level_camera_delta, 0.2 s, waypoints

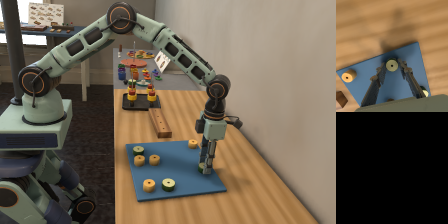R 178 537 766, 0 100 0, 17 0 -99, 40. Base. Camera 578, 4 42 91, 100 -9 0

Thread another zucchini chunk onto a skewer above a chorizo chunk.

R495455516500501500491 B500501500
